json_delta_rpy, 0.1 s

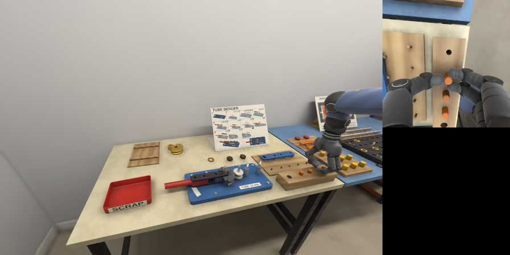R 857 -460 67, -5 -3 -100, -89 -45 6, 5, tips 0 -15 158, 15 12 160, -15 13 160. Base. Camera 146 17 585, 86 24 -44, 26 -97 -1

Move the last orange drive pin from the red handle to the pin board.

{"arm": {"position": {"x": 0.0, "y": 0.4, "z": -2.6}, "grip": 0.00}}
